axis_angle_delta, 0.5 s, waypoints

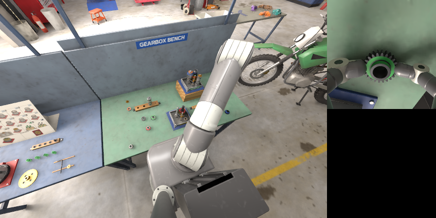R 323 -335 6, -1 0 -100, -96 -28 1, 39, tips 0 -34 157, 30 116 164, 0 28 159, -30 107 170. Base. Head -19 58. Camera 6 133 892, 51 -17 -84, -33 -95 0

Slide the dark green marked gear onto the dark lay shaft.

position: 2.5 3.9 7.8; rotation: -0.01 -0.05 1.00 4.9; gripper: 2.4; thumb: 0.0 1.3 -0.5; index: 0.0 -1.5 1.0; middle: 0.0 -2.1 -0.9; ring: 0.0 -1.0 0.5
base: 0.0 0.0 0.0
head: 0.1 0.0
